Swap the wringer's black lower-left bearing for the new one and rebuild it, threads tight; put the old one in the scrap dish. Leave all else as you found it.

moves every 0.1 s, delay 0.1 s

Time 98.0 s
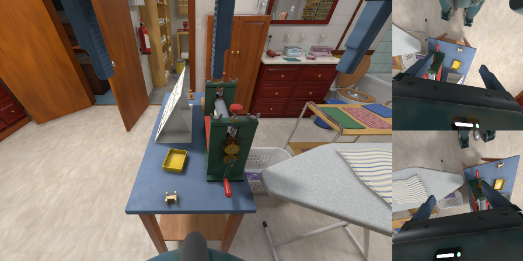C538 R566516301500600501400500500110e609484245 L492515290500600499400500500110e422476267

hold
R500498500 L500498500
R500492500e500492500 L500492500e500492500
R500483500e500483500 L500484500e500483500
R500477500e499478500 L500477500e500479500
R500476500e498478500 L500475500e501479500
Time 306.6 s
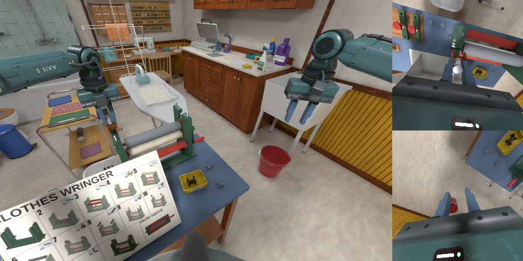C538 R580571350500600500403500526034e614529285 L423582365500600500585500553020e399526294

L497506504
L499509502
L499511501
L499514500
L501518500
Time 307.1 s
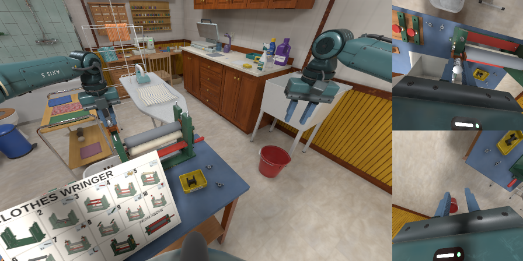C538 R580571350500600500403500526034e614528285 L422588366500600500585500553020e399529295

L501521500
L501521500
L501519499
L502517499
L502514498
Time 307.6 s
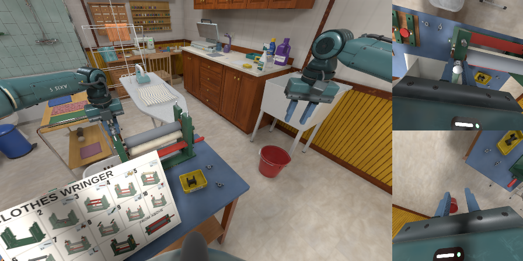C538 R580571350500600500403500526034e614529285 L422598366500600500585500553020e399533295

L502512499
L501510500
L501510501
L501509501
L500510501
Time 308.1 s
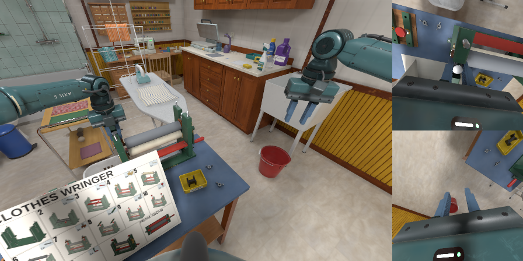C538 R580570350500600500403500526034e614529285 L422603366500600499585500553020e399536296

hold
hold
L500500500500500500500
hold
hold
hold
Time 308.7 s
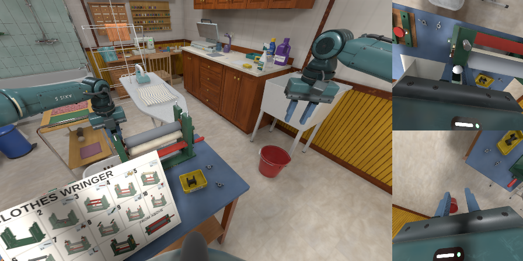C538 R580571350500600500403500526034e614529285 L422604365500600499585500553020e398536295

L500500501500500500514
hold
hold
L500500500
hold
L500491500
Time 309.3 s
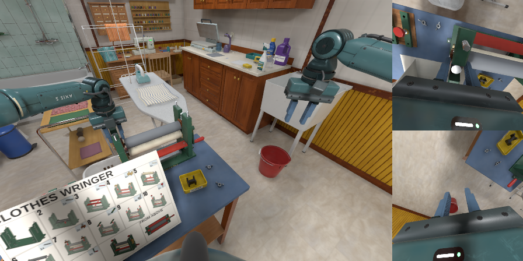C538 R580571350500600500403500526034e614528285 L422604365500600499585500553034e399536295

L500479501
L499470501500498500500
L498468500500496500503
L494474496500492500500
L487482491500489500504
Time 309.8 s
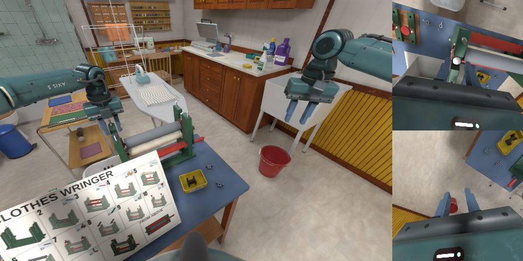C538 R579571350500600500403500526034e614528285 L421589365500600499581500558037e397530294

L476494485500485500500
L467505479500480500503
L462515476500477500500
L461522475500476500503
L461526475500476500500
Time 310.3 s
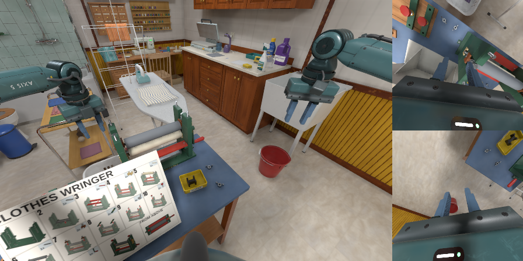C538 R580571350500600500403500526034e614529285 L403593354500600500553500585045e384531281

L462528476500476500503
L463529476500476500500
L463530476500475500503e485507476
L464531477500475500500
L464531478500475501500
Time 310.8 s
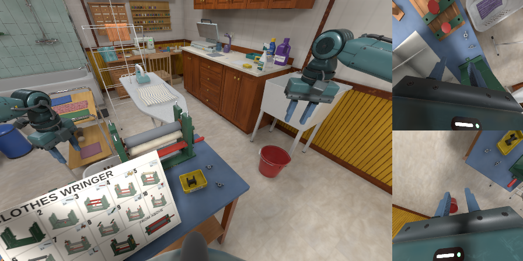C538 R580571350500600500403500526034e614529285 L384608342501600500513500599051e375537268

L464532477500476501500
L465532477501476500500
L466532478501476500500
L466532478500476501500
L470528481500479501500
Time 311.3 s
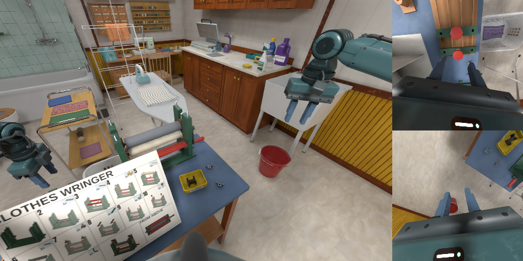C538 R580571350500600500403500526034e614529285 L365626330500600500466500594051e371543260

L477523486500483500500
L487513492500490500500
L496504497
L500500500
hold
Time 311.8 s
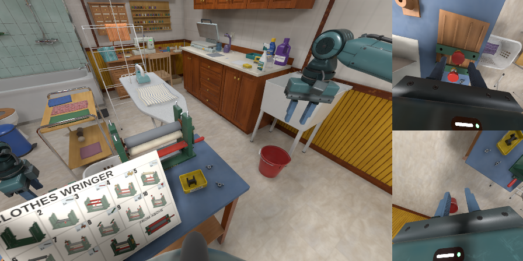C538 R580571350500600500403500526034e614529285 L356634325500600500447500585051e370545259

hold
L500512501
L500523502
L500524501
L500519501
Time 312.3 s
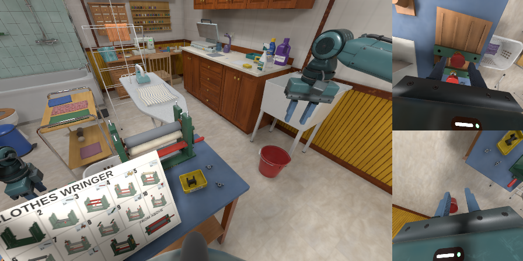C538 R580571350500600500403500526034e614528284 L356642325500600500447500585051e372548262

L500511500
hold
hold
L500499500500499500460
L500499500500499500460
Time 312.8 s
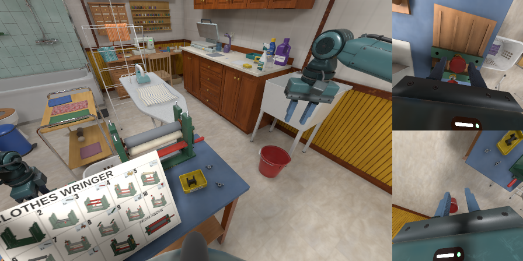C538 R580571350500600500403500526034e614528285 L356645325500600500446500584049e373549264

L500500500500500500460
L500500500500500500460
hold
hold
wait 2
L500492500
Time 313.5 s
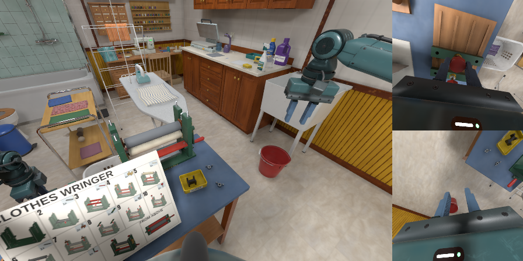C538 R580571350500600500403500526034e614528285 L356645325500600500446500584035e373549264

L501482501
L505469504500500500500
L509459506
Re500500500 L516456511e497483494
L522456514
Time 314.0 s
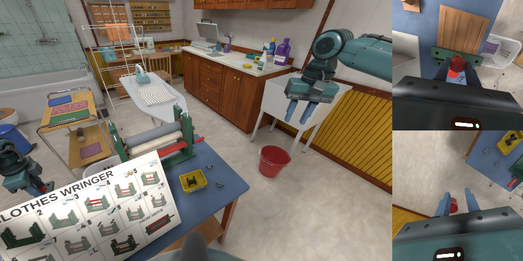C538 R580571350500600500403500526034e615528285 L361625329500600500446500584035e371543259

L527458517
L528459518
L530461519500500500500
L531463520
L532464521
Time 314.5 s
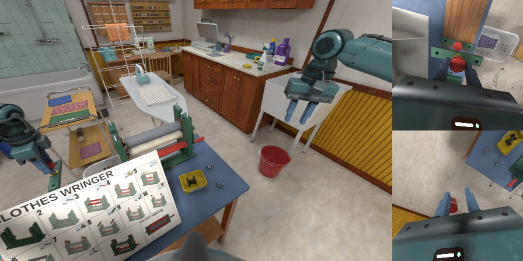C538 R580571350500600500403500526034e614528284 L376606337500600499447501585035e373537264

L533464521
L534465522e514483523
L534467522500500501500
L535467522
L536468523
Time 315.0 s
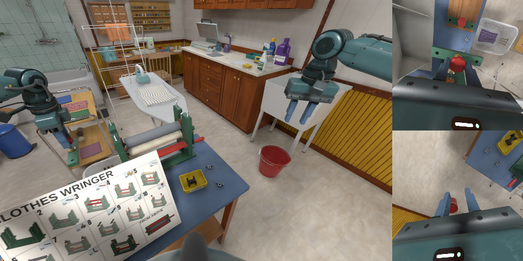C538 R580571350500600500403500526034e614528284 L395587349499600499447500585035e381528276

L536469523
L537470523
L537472524
L537476524
L535482522
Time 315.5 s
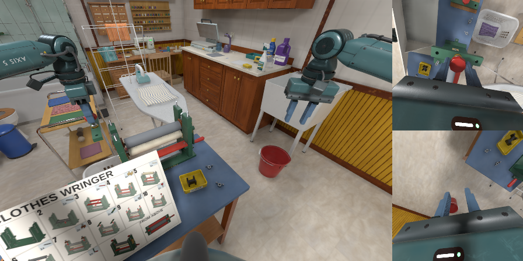C538 R580571350500600500403500526034e614528284 L415572362499600498447501585035e396522290

L532488519
L521496513
L510503506
L504504503
L503503502
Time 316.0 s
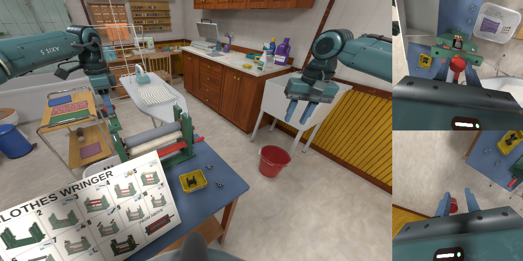C538 R580571350500600500403500526034e615528284 L426571369499600499447501585035e406522297

hold
hold
hold
hold
hold
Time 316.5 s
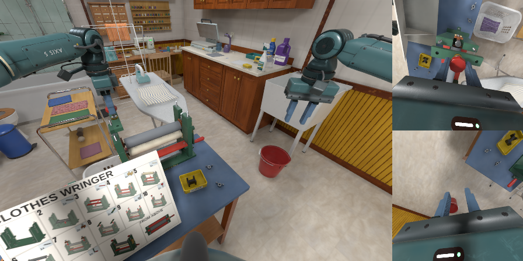C538 R580571350500600500403500526034e614528284 L426572369499600499447501585035e406522297

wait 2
L499499499
L497499497
L496499496
L496500496
L497500496
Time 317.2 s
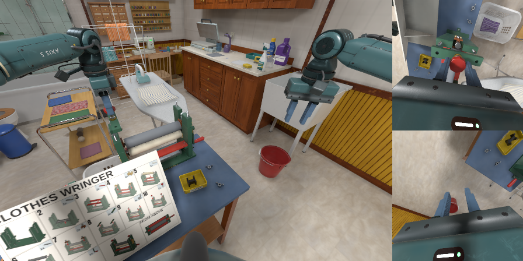C538 R580571350500600500403500526034e614528284 L425572367499600499447501585035e404522296

L497501496499500500500
L497501496
L496502496
L496501497
L497502497
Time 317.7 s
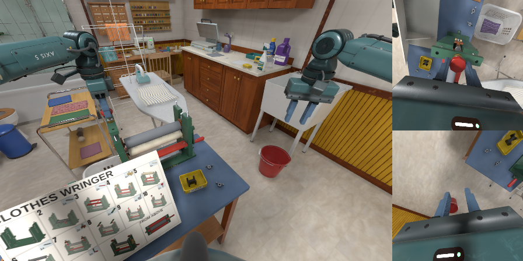C538 R580571350500600500403500526034e614529284 L422574365499600498447501585035e401523295

L499503498
L500504499
L500504500
L500504500
L500504499
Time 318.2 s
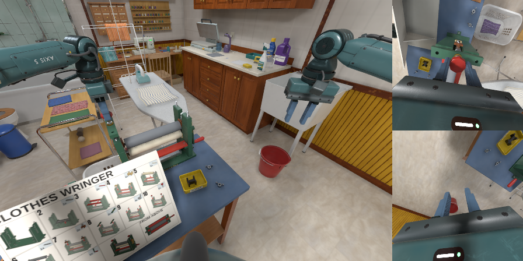C538 R580571350500600500403500526034e614528284 L422576365499600498447501585035e400524294

L500504499
L500504500
L500504500
L501504500
L500504499
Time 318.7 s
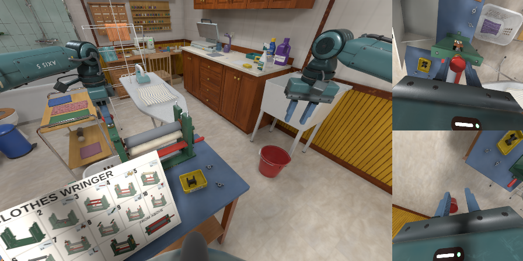C538 R580571350500600500403500526034e614528284 L422580365499600498447501585035e400525294

L500504499
L500504500
L500503500
L500502500
hold
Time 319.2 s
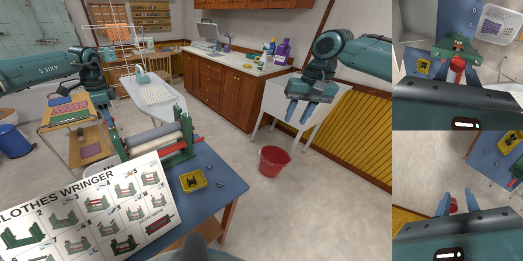C538 R580571350500600500403500526034e614529285 L422582365499600498447501585035e400526294

hold
L501501500500500500517
hold
hold
hold
hold
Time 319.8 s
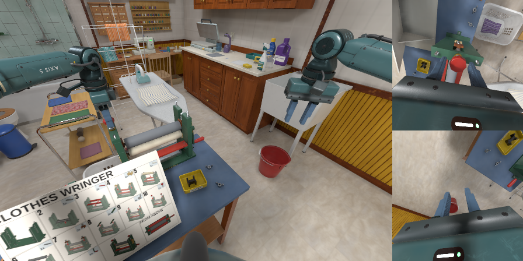C538 R580571350500600500403500526034e614529285 L422582365499600498447501585052e400526294

L499491500
L499479500
L498474498
L494477495
L486488491e490492490
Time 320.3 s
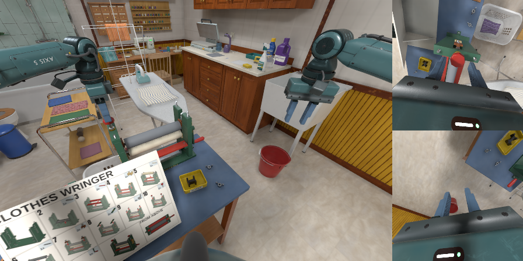C538 R579571350500600500403500526034e614529285 L421572364499600498447501585052e399522293

L477502485e481497484
L470517481
L466528478
L466535478
L467538479
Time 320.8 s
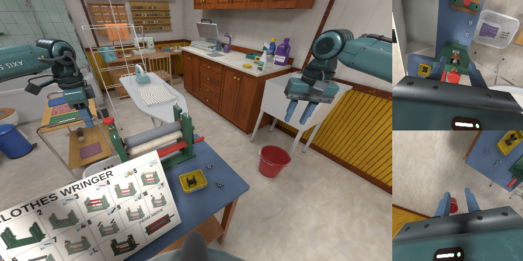C538 R580571350500600500403500526034e614529285 L407580355499600498447501585052e386526282

L469539479
L470540480
L470541481501501499500
L471541481
L471542481
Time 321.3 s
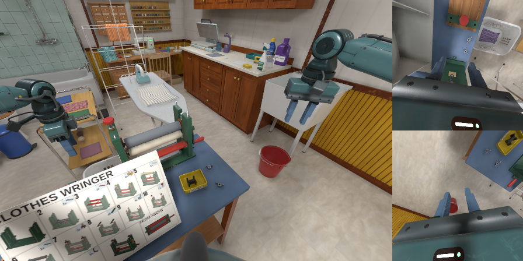C538 R580571350500600500403500526034e614529284 L389603344500600499447501585052e376536270

L472542482
L473543482
L474544483e495511493
L479539486e499509497
L485532490
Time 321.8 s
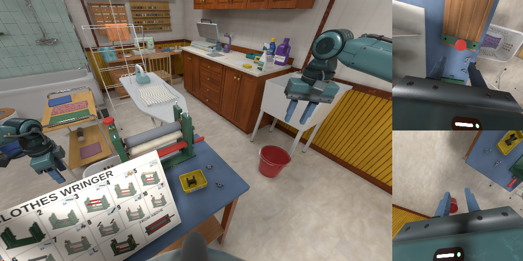C538 R580571350500600500403500526034e614529285 L374629334500600499447501585052e373543266

L491520494
L497508498
hold
hold
hold
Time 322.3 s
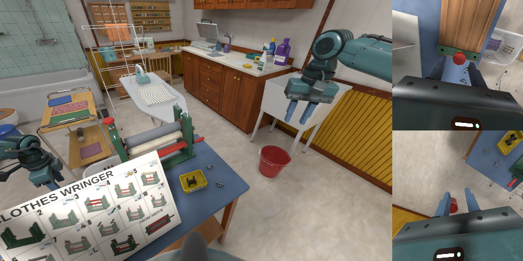C538 R580571350500600500403500526034e614529285 L371634333500600500447500585052e373545266

L500507502
L500514504
L500518504
L499518502
L500515501
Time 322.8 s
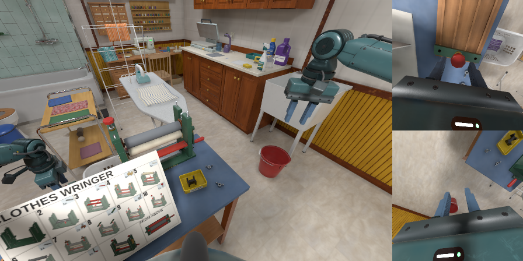C538 R580571350500600500403500526034e614529284 L371642334500600499447501585052e376548270

L500511500
L500506500
L500502500
hold
L500500500500500500460
L500500500500500500460
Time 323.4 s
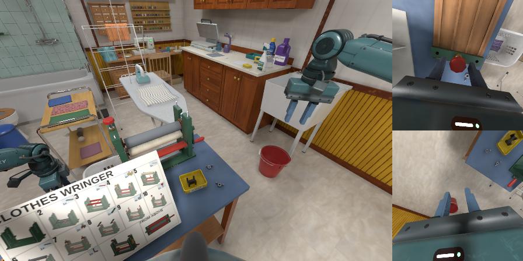C538 R580571350500600500403500526034e614529285 L371645334500600500447500585052e376550271

L500500500500500500460
L500500500500500500460
hold
hold
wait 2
L500491500500501500500
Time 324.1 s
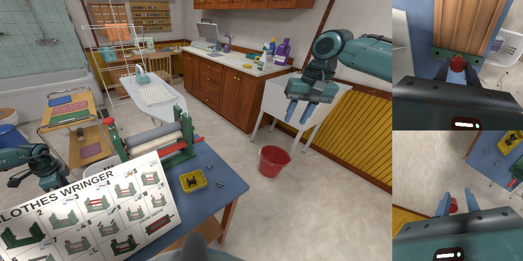C538 R580571350500600500403500526034e614529285 L371645334500600500447500585035e376550271

L500481501500504500500
L501471503501514500500
L503465503500525500500
L504464504500530500500
L504464506500531500500
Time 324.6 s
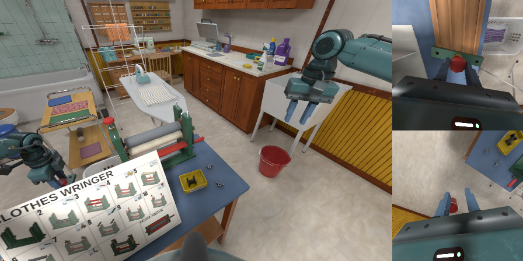C538 R580571350500600500403500526034e614528284 L372628335499600500484500599035e374544266

L504464506499531500500
L505465506499531500500e500488498
L504465506500531500500e500487500
L504464507500532500500
L505465506500532500500
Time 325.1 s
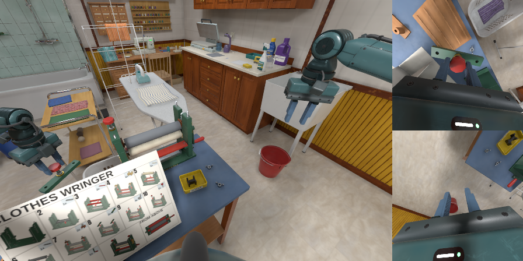C538 R580570350500600500403500526034e614528284 L374610338499600500538500592035e373538265

L506465507500531500500
L505465506500531500500
L505465507500531500500
L505465507500531500500
L505465507500531500500
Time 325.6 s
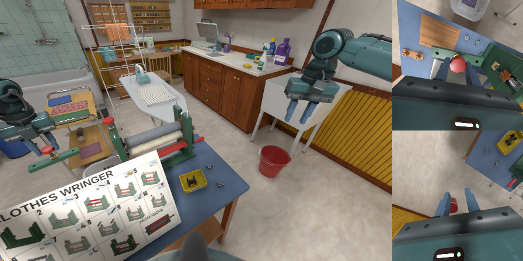C538 R580570350500600500403500526034e614528284 L377591342499600501584500554035e374533266

L505465507500531500500
L505464507500531500500
L506465507500531500500
L506465507500532500500e507486508
L506465507500532500500e508485508
